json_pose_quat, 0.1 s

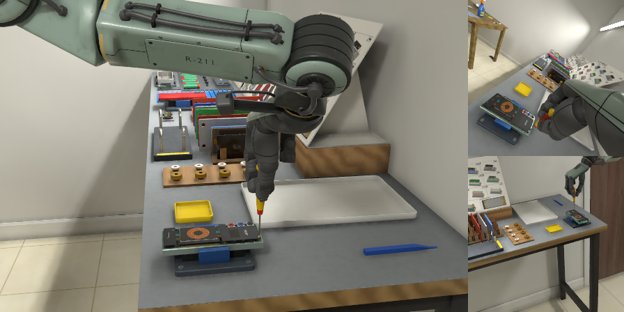R 623 -250 133, 1 12 -99, 41 91 11, 1, tips 21 45 148, 31 67 151, 8 63 149, -14 51 69. Base. Camera 245 -787 425, 49 80 -35, 85 -52 0
{"arm": {"position": [0.623, -0.250, 0.133], "rotation": [0.008, -0.208, -0.976, -0.061], "gripper": 0.001, "thumb": [0.021, 0.045, 0.148], "index": [0.031, 0.067, 0.151], "middle": [0.008, 0.063, 0.149], "ring": [-0.014, 0.051, 0.069]}, "base": [0.000, 0.000, 0.000]}

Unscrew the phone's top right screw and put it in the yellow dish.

{"arm": {"position": [0.623, -0.250, 0.131], "rotation": [0.010, -0.186, -0.981, -0.060], "gripper": 0.000, "thumb": [0.022, 0.051, 0.147], "index": [0.029, 0.060, 0.148]}}
